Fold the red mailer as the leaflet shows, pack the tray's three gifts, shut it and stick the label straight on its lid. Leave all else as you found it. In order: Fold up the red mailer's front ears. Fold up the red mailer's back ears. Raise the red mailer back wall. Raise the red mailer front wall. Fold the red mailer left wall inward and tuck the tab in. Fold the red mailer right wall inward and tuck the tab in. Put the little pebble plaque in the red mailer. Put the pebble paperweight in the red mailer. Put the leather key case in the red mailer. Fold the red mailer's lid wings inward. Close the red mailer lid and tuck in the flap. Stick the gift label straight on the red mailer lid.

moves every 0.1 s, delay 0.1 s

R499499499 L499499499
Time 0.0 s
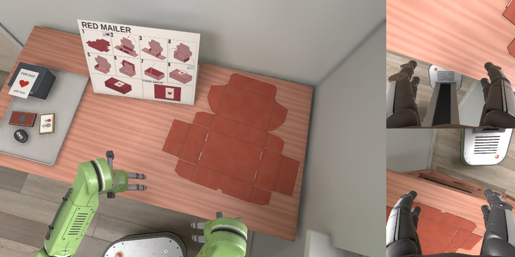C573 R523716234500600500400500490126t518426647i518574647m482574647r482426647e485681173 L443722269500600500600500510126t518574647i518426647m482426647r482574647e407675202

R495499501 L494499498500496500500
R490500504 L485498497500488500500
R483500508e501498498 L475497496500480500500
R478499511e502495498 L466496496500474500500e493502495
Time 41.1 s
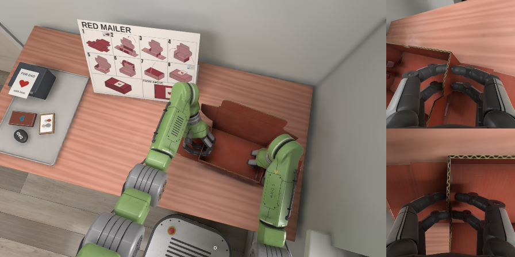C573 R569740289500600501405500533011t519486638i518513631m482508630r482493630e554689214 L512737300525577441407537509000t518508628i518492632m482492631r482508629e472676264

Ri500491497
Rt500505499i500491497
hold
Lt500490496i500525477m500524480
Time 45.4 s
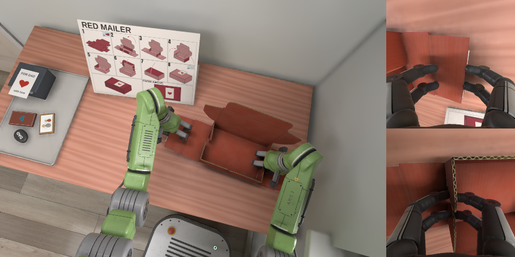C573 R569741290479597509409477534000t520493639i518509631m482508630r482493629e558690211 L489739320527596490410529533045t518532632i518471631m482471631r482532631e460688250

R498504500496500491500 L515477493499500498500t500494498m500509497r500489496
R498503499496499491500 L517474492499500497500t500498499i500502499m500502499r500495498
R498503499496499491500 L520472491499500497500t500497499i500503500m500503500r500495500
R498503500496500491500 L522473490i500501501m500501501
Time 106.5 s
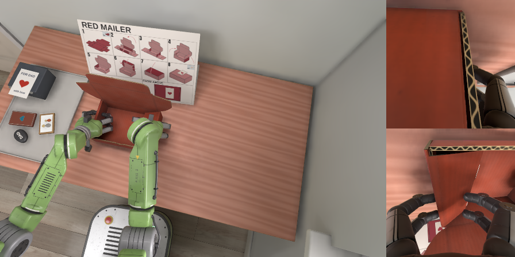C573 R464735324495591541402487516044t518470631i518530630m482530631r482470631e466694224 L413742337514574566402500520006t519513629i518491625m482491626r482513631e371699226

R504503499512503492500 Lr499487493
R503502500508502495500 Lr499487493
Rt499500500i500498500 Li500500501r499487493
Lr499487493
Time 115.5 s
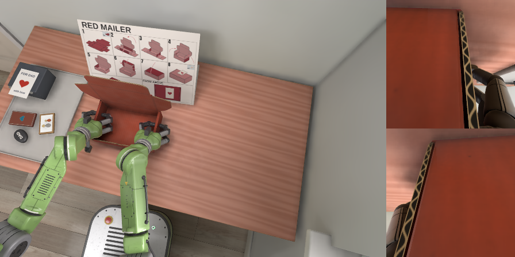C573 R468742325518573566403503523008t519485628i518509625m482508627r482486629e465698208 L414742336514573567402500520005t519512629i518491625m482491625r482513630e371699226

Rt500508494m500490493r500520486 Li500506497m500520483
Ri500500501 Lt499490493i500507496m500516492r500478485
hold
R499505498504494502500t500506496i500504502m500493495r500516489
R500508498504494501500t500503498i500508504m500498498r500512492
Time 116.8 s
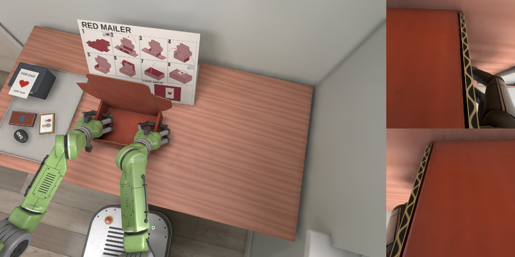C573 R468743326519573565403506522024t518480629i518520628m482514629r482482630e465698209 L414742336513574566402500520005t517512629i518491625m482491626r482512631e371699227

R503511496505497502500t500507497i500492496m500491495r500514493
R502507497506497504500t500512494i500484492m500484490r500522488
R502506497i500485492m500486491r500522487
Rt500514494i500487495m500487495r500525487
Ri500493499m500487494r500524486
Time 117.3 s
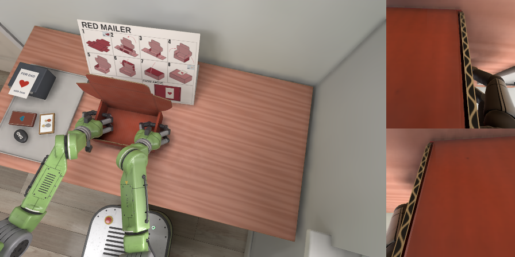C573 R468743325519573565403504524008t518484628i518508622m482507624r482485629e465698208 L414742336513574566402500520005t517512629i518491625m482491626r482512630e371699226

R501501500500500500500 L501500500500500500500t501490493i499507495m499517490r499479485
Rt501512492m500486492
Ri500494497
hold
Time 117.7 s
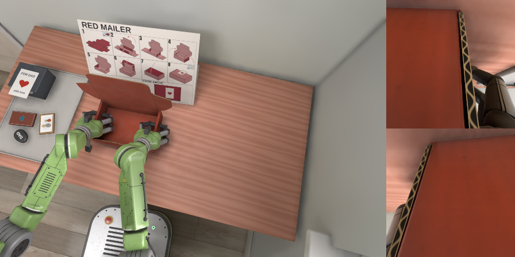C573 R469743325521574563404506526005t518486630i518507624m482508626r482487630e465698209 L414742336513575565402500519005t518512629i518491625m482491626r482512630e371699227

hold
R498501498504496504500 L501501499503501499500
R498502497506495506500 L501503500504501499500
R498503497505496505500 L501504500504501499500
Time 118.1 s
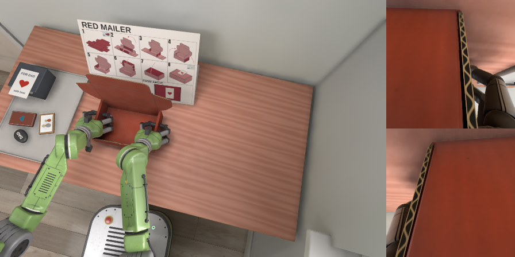C573 R469742325519573566403504524005t520486629i518507624m482507626r482486631e465698208 L414742336513574566402500520005t518512629i518491625m482491626r482512630e371699226

R498504498503496503500 Lt500491494i499508495m499517489r499479485
L501505500
hold
hold
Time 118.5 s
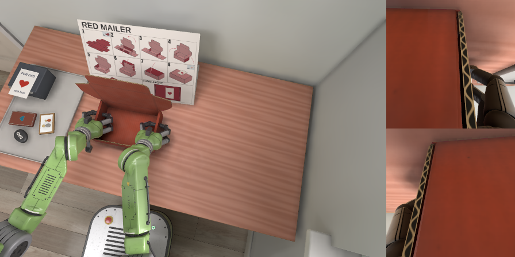C573 R469742325517573567403502523006t520485630i518507624m482507627r482486631e465698207 L414742336513573567402500520005t518512628i518491625m482491626r482512630e371699226

R498509498503496501500t499509494i500499500m500490494r500519488
R499513498503496500500t499507495i500503502m500494496r500515490
R499517498502496499500t499505496i501505503m501496497r501512492
R499519498502496499500t499503498i500506503m500499499r500510494
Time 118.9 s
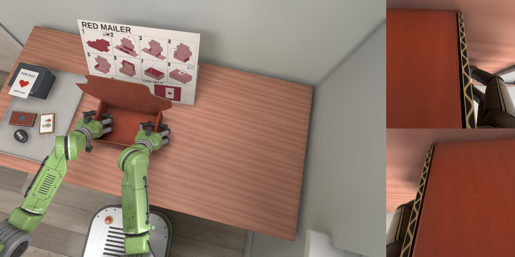C573 R469742325518572566403503523006t519486629i518507625m482507627r482486631e465698207 L414742336513573567402500520005t518512628i518491625m482491626r482512630e371699226

R500519497t499502499i500506502m500500501r500509496
Rt500501499m500501501r500508496
R500517497t500501500i500504501m500502502r500507497
Rm500502501
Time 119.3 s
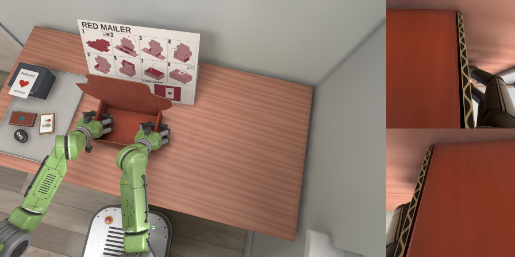C573 R469743326520573565403506523013t518485629i518514628m482507627r482485631e465698209 L414742336513574566402500519005t518512629i518491625m482491627r482513631e371699226

Rt500501500i500503501m500502501
R501513497i500501501m500501500r500504499 L502502502t500496498i499504498m499509495r499488494
R501508497t500500499i500499500m500499499r500501500 L502501502t500501500i500501500m500501500r500499500
R501503497t500499499i500501500m500500499r500499500 L502499502i500499500m500499500r500501500
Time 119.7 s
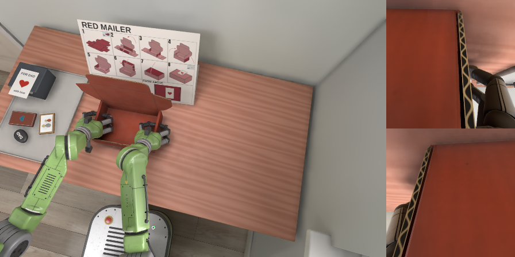C573 R469743325519573565403505523015t518484630i518515628m482509628r482484631e465698208 L414742336513574566402500519005t518512629i518491625m482491627r482513631e371699226

R501498497m500501500 L501498502t500502500i500498500m500498500r500502500
R501491498t500498499i500503500m500502500r500499499 L500493501t500502500i500497500m500498500r500502500
R500483498504497502500t500498500i500503500m500503500r500499499 L498486500t500503500i500497500m500497500r500502500
R499478498503498504500t500492501i500510501m500513501r500492499 L498479500t500508501i500490502m500490501r500509499
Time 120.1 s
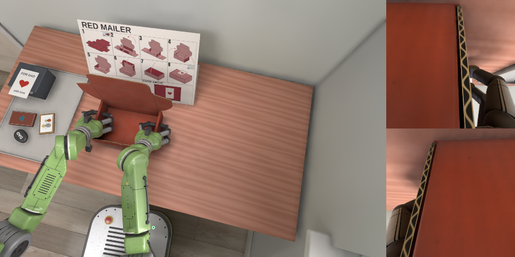C573 R469741325517572567402504521019t518481629i518516627m482510627r482482631e465699207 L414740337514573567402500520010t518515629i518488625m482489627r482515631e371700226

R499474499501499504500t500488502i500515505m500519503r500487500 L497475499500501499500t500513502i500484504m500484503r500513500
R500471499494499504500t500486506i500518512m500522509r500483506 L497472499495501501500t500516504i500479510m500480506r500517503
R500469498486499505500t500487511i500519517m500519514r500486511 L498470500488500503500t500515508i500478516m500479512r500518510
R504466496479496504500t500482515i500519513m500519515r500483514 L493471500480500505500t500516515i500480516m500484515r500514514
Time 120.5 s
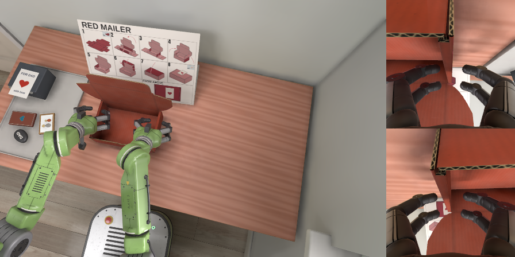C573 R469729324512577563402499519050t518468633i518533636m482530634r482468634e465697208 L413729336514576564402500521044t518530632i518470633m482472632r482530633e371699227

R513464490474490502500t500482511i500517507m500520510r500482510 L482475497473500507500t500519512i500481510m500482512r500517511
R520463484472483500500t500483505i500517502m500518504r500482505 L468480495468500508500t500519507i500482504m500481507r500518506
R524465480473478499500i500511500m500512501 L456487493467501508500m500485502r500515502
R525466479476476499500i500505500 L451491494472506507500i500494500m500491501
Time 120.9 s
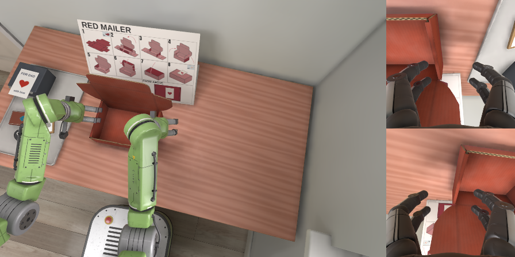C573 R475715319503594533400503500094t518446647i518556647m482554646r482446646e467690226 L402721334506596529402499522091t518553647i518446646m482448646r482552646e377692245

R524468481479475499500t500497500 L452495495479516506500t500503500i500498500
R521471486484472499500 L456499496487524505500
R516475494491469500500 L463502497494529503500
R511479501498468502500 L468503498498532502500
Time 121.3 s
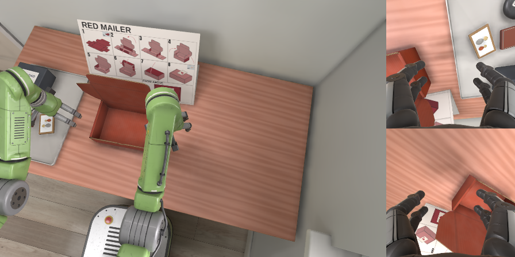C573 R485702312496600507408499461101t518442647i518558647m482557646r482443646e472672237 L383720331501600502412500547099t518558647i518442646m482442647r482557646e373683257

R508483506502467504500 L470503498500533502500
R506484509505466504500 L470502499501533501500
R506484509506467504500 L471503499500533501500
R506485508505469504500 L471503499500532501500
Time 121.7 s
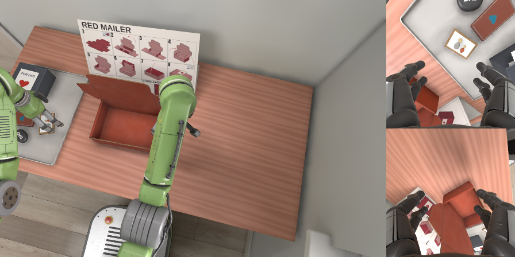C573 R488695315488599506439497421101t518442647i518558647m482558646r482443646e475662241 L369721331501600501445500583100t518558647i518442646m482442647r482557646e368681256

R505486508505471504500 L474503499501529501500
R504488506504475503500 L478501499501523501500
R503492504503483502500 L485501498500516500500
R502495502502490502500 L491500498500510500500
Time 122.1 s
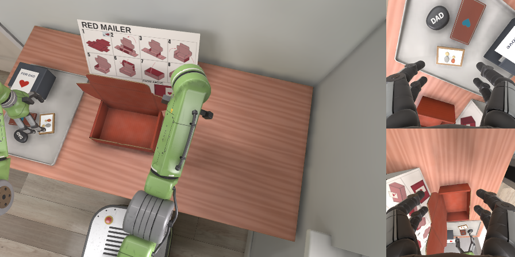C573 R489689318480598505475500403101t518442647i518558647m482558646r482443646e479654245 L359722331501600501481499598100t518558647i518442646m482442647r482557646e365679255

hold
hold
hold
hold
hold
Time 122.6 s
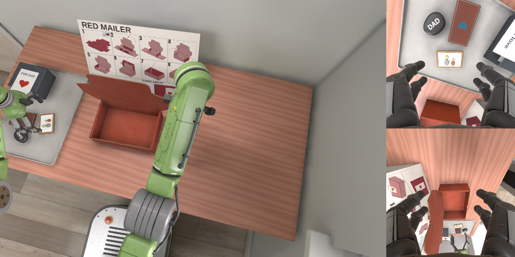C573 R490689319478597505480501402101t518442647i518558647m482558646r482443646e480652246 L358722331501600501487499599100t518558647i518442646m482442647r482557646e364679255

hold
R500500498
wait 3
Lt500502500i500498500m500498500r500503500
Lt500507501i500493501m500493501r500508501
R500499499 Lt500511501i500488501m500488500r500513501
Lt500510500i500487500m500487499r500513500
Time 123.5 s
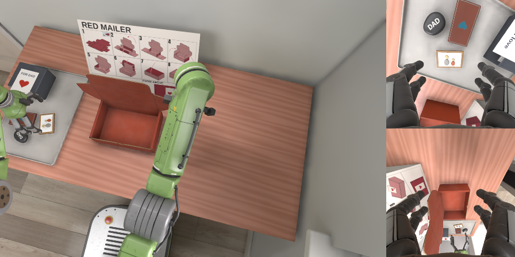C573 R490689319478597505480501402101t518442647i518558647m482558646r482443646e480652246 L358722331501600501487499599109t518563647i518437647m482437647r482563647e364679255

Lt500506500m500491499
Re499489498 Lt500505499e500501501
Li500499500
L500500499
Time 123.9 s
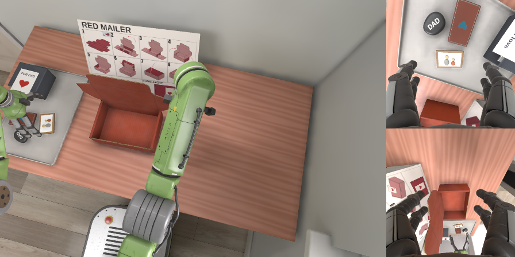C573 R490689319478597505480501402101t518442647i518558647m482558646r482443646e479650245 L358722331501600501487499599126t518572647i518426647m482426646r482574647e364679255

Lt500501500
Rt500498500i500502500m500503500r500497500
Rt500493501i500507501m500508501r500492501
Rt500491501i500512501m500512501r500487501
Rt500488500i500513500m500513500r500487500
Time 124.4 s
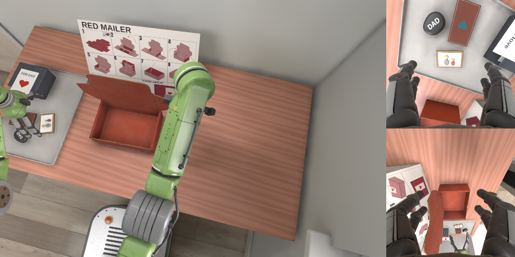C573 R490689319478597505480501402106t518439647i518561647m482561647r482439647e479649245 L358723331501600501487499599126t518574647i518426647m482426646r482574647e364679255

hold
Rt500494499
hold
hold
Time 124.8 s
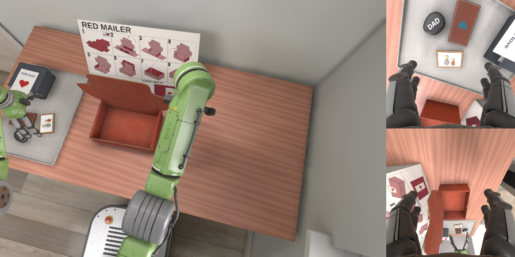C573 R490689319478597505480501402126t518427647i518574647m482574647r482426647e479649245 L358723331501600501487499599126t518574647i518426647m482426646r482574647e364679255

L499507499500501500500t500498500i500502500m500503500r500498500
L499515498t500492500i500508500m500508500r500492500
L499520498t500488500i500512500m500512500r500488500
L499522498500500501500t500489500i500511500m500512500r500489500
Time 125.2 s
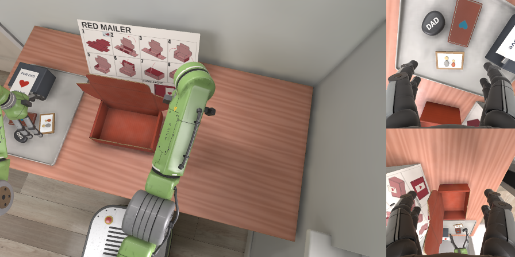C573 R490689319478597505480501402126t518425647i518574647m482574647r482426647e479649245 L358726330501600501488499599125t518571647i518429647m482430647r482571647e364680255

L499520498t500492500i500511500m500511500r500489500
L500517498500501500500t500494500i500504500m500504500r500496500
L500514499500501500500t500495500i500504500m500504500r500496500
L500512499t500502500i500503500m500504500r500496500
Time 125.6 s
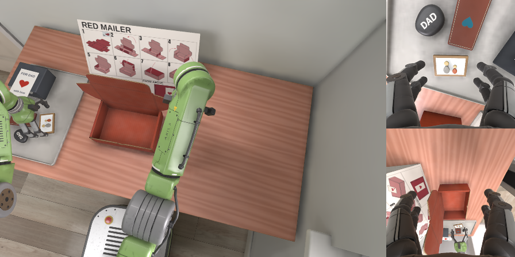C573 R490689319478597505480501402126t518425647i518574647m482574647r482426647e479649245 L357735330500600500488500599099t518558647i518443647m482443647r482557647e364684254

L500511499t500495501i500519500m500519500r500481500
L499512499t500500499i500502500m500501500r500499500
L500511499t500494500i500506500m500506500r500494500
L500510499t500500499i500492499m500492499r500508499
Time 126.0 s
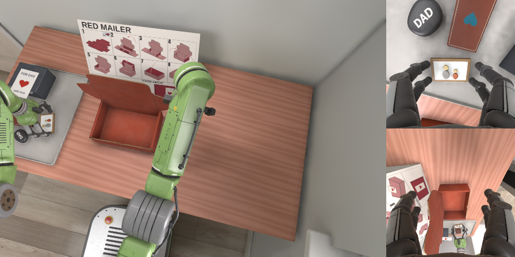C573 R490689319478597505480501402126t518425647i518574647m482574647r482426647e479649245 L357741330500600500489500599085t518554647i518453647m482454647r482547647e364685253

Li500494499m500494499r500506499
L500504498i500494500m500494500r500507500
Li500493500m500494500r500505500
Lr500502500
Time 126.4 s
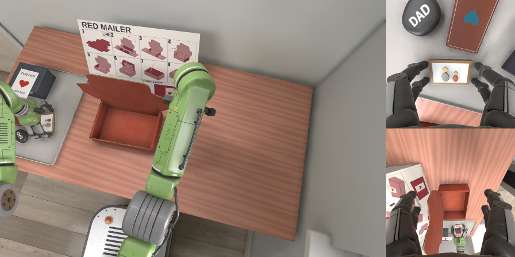C573 R490689319478597505480501402126t518425647i518574647m482574647r482426647e479649245 L357742330500600500489500599090t518554647i518448646m482446646r482554647e364685254

Lt500494500i500501500m500502500r500498500
Lt500493500i500505500m500505500r500496500
Lt500495500r500495500
Li500506500m500506500
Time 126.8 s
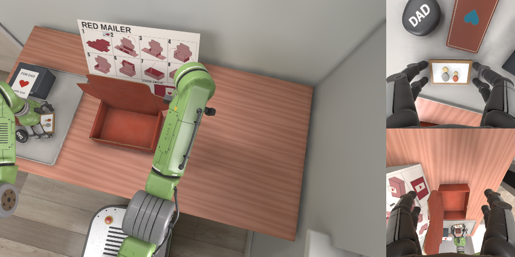C573 R490689319478597505480501402126t518425647i518574647m482574647r482426647e479649245 L357742330500600500489500599085t518549647i518448646m482445646r482555646e364685254

Li500506500m500506500r500494500
Lm500506500r500494500
Lt500499500i500502501m500507501
Lt500504500m500507501r500493501
hold
Lt500503500r500494500
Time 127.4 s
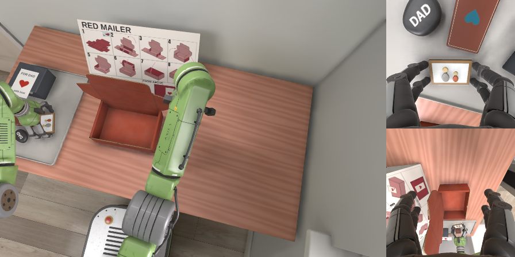C573 R490689319478597505480501402126t518425647i518574647m482574647r482426647e479649245 L357742330500600500489500599085t518550647i518449646m482450646r482550646e364685254

Lt500499500m500502500r500498500
Lt500494500i500508500m500508500r500493500
Lt500492500i500511500m500511500r500490500
hold
Lt500495500r500489500
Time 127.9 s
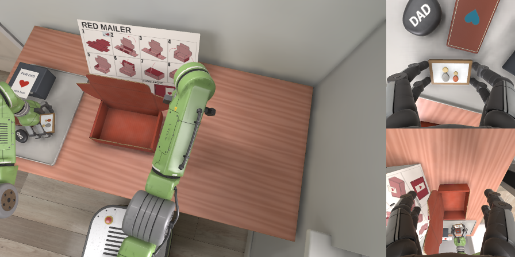C573 R490689319478597505480501402126t518425647i518574647m482574647r482426647e479649245 L357742330500600500489500599081t518548647i518450646m482451646r482548646e364685254

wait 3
L499496498
L499486499
L500470500
L501459499500499500500
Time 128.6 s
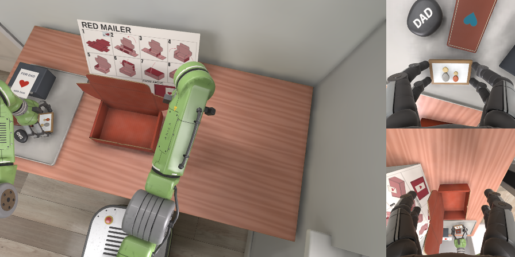C573 R490689319478597505480501402126t518425647i518574647m482574647r482426647e479649245 L357738330500600500489500599081t518548647i518451646m482452646r482548646e364685253

L503455498500497500500
L507456498500492500500
L517470499499482500500
L526485500499472500500
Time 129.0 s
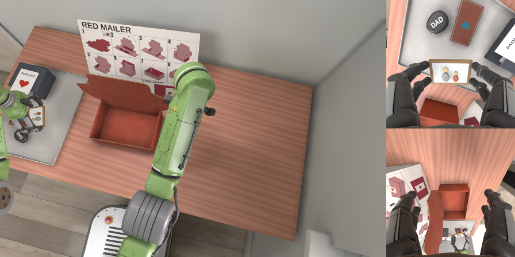C573 R490689319478597505480501402126t518425647i518574647m482574647r482426647e479649245 L359720330500600501479499598081t518548647i518451646m482452646r482548646e365679255

L530495500500467500500
L531498499500466500500
L531500498500466499500
L531500498500465499500
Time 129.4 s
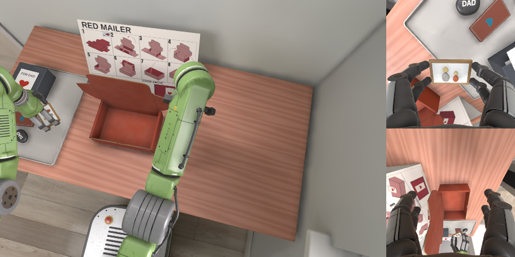C573 R490689319478597505480501402126t518425647i518574647m482574647r482426647e479649245 L373719330499600500436500577081t518548647i518451646m482452646r482548646e369680256

L531499499500465500500
L533499498500466500500
L542500494500470499500
L552500490500476499500
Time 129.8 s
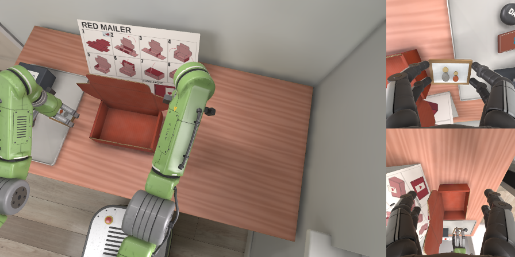C573 R490689319478597505480501402126t518425647i518574647m482574647r482426647e479649245 L387719330499600500406499535081t518548647i518451646m482452646r482548646e374682258

L558500485500486500500
L560500480
L561500479
L558502480
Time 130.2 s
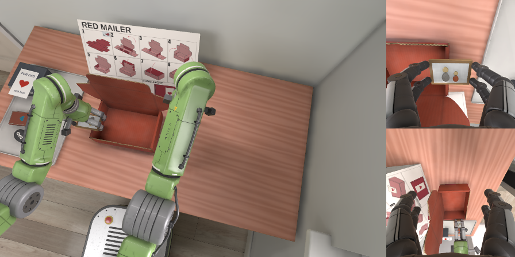C573 R490689319478597505480501402126t518425647i518574647m482574647r482426647e479649245 L413719323499600500402499518081t518548647i518451646m482452646r482548646e383683257

L544513484
L527525487
L510534492
L499537496
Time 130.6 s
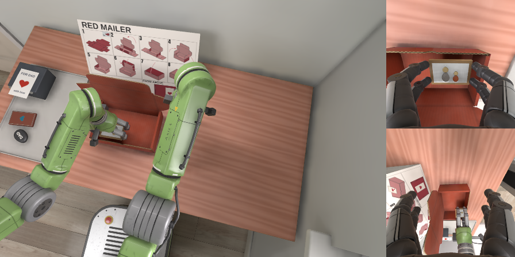C573 R490689319478597505480501402126t518425647i518574647m482574647r482426647e479649245 L430727317498600500402499518081t518548647i518451646m482452646r482548646e390685255

L496531498
L496523498
L497518499
L498515499
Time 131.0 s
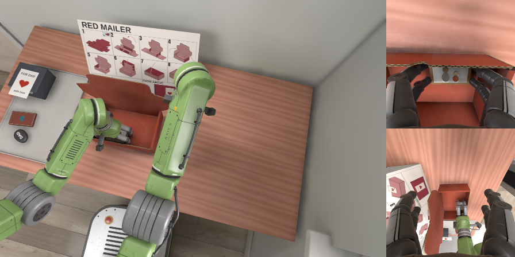C573 R490689319478597505480501402126t518425647i518574647m482574647r482426647e479649245 L429740317499600500402499519081t518548647i518451646m482452646r482548646e389689252

L499508499
hold
hold
L498502499500500500500t500496500i500507500m500508500r500492500
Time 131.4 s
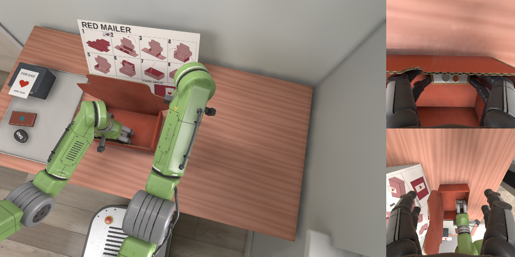C573 R490689319478597505480501402126t518425647i518574647m482574647r482426647e479649245 L429742317500600500402500519081t518548647i518451646m482452646r482548646e388690252

Lt500499500i500502500m500503500r500497500
Lt500499500i500501500m500501500r500499500
L499499499t500499500i500501500m500501500
L500488499t500499500i500501500m500501500r500499500
L501474500
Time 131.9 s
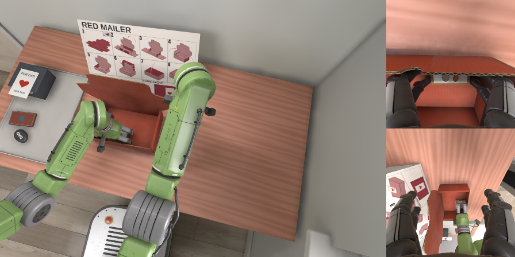C573 R490689319478597505480501402126t518425647i518574647m482574647r482426647e479649245 L429743317500600500402500518082t518549647i518450646m482451646r482549646e388690252

L504464503
L504460505
L494465507
L480473510
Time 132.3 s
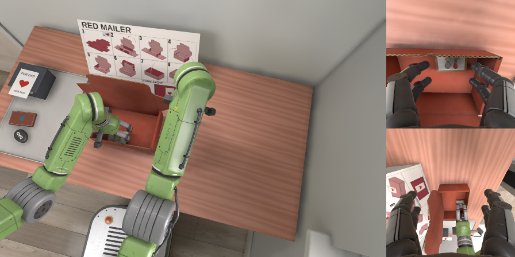C573 R490689319478597505480501402126t518425647i518574647m482574647r482426647e479649245 L431729318500600500402500519081t518548647i518451646m482452646r482548646e390687255

L461484513i500501501r500500501
L447493515
L441498515
L440498514m500500501r500499500
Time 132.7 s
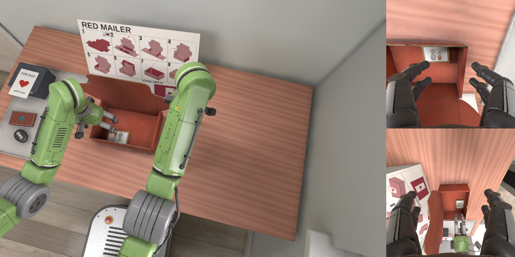C573 R490689319478597505480501402126t518425647i518574647m482574647r482426647e479649245 L416721324500600500402500519080t518548647i518452647m482452646r482549647e385685257

L440498511500497501500
L440499506500493501500
L441499498500487501500
L441500491500482501500
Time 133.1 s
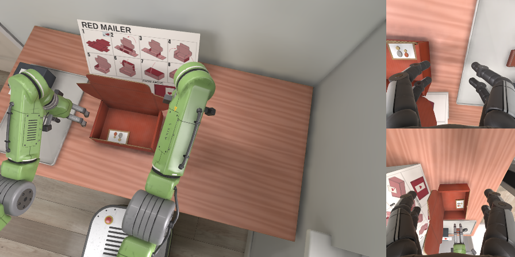C573 R490689319478597505480501402126t518425647i518574647m482574647r482426647e479649245 L390721328500600500401500514080t518548647i518452647m482452647r482548647e375685257

L441500487500479500500
L441500485500478500500
L441500484500478501500
L442500485500479501500
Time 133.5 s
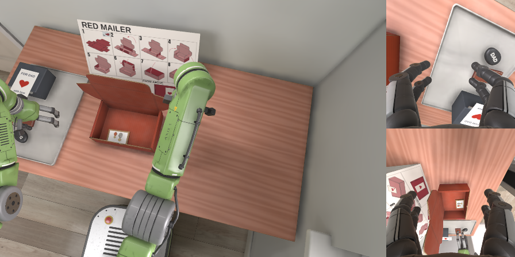C573 R490689319478597505480501402126t518425647i518574647m482574647r482426647e479649245 L364721323501600500401501484080t518548647i518452647m482452647r482548647e366686251

L447501487500480501500
L454501488500482501500
L466500491500487501500
L478499494500492501500
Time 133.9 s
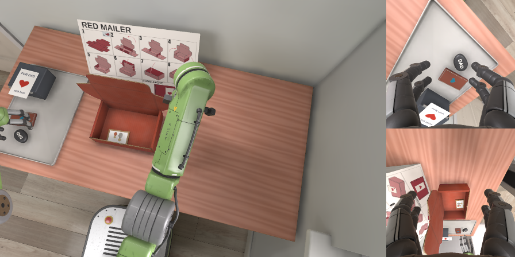C573 R490689319478597505480501402126t518425647i518574647m482574647r482426647e479649245 L341721318501600501410501456080t518548647i518452647m482452647r482548647e360687248

L490499497
hold
hold
L501499499
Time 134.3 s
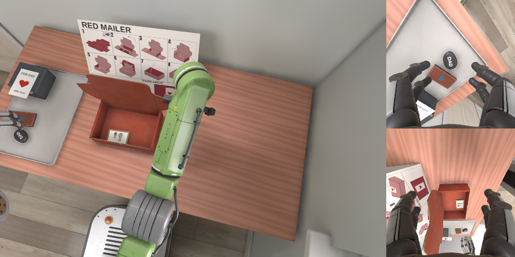C573 R490689319478597505480501402126t518425647i518574647m482574647r482426647e479649245 L335721316500600500414500449080t518548647i518452647m482452647r482548647e358687248

Le501482496
hold
hold
L500509499t500496500i500504500m500504500r500495500
L500519500e501507499
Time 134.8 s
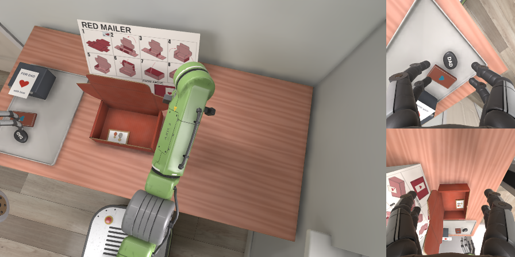C573 R490689319478597505480501402126t518425647i518574647m482574647r482426647e479649245 L335721316500600500414500449080t518548647i518452647m482452647r482548647e358687248

L501525500500501500500t500496500i500504500m500504500r500495500e502506495
L501526500500501500500t500497500i500505500m500504500r500495500e502507495
L501523499t500496500i500505500m500505500r500495500
L501518499t500495500i500505500r500495500
